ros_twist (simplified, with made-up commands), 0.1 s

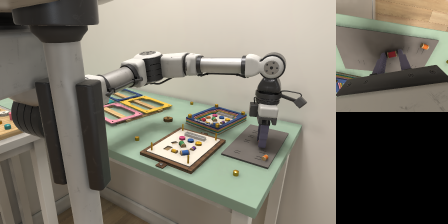R 546 -479 24, 0 0 -100, -100 -1 0, 33. Base. Camera -205 -377 371, 91 23 -35, 25 -97 1

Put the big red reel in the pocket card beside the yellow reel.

twist: {linear: {x: -0.001, y: -0.003, z: -0.001}, angular: {x: -0.04, y: 0.02, z: 0.00}}
gripper: {position: 0.014}
cmd_vel: {linear: {x: 0.000, y: 0.000}, angular: {z: 0.00}}
